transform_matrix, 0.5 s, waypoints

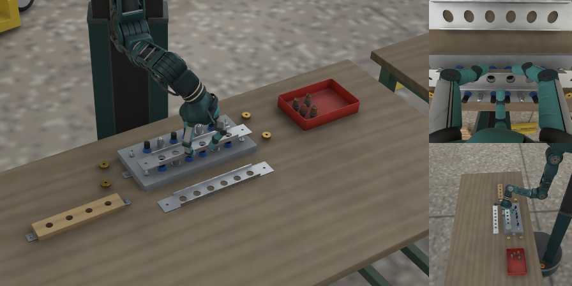R 354 181 70, 0 1 -100, -5 -100 -1, 53, tips 0 -33 151, 28 16 151, -34 20 152. Base. Camera 1784 60 1229, -77 9 -63, 8 100 4
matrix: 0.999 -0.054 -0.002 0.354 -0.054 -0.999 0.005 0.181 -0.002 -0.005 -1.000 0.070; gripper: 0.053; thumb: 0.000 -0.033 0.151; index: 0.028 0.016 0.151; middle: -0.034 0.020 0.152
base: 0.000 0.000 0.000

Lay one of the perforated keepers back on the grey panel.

matrix: 0.999 -0.054 -0.003 0.353 -0.054 -0.999 0.005 0.182 -0.003 -0.004 -1.000 0.065; gripper: 0.039; thumb: 0.000 -0.026 0.149; index: 0.019 0.011 0.148; middle: -0.019 0.011 0.147
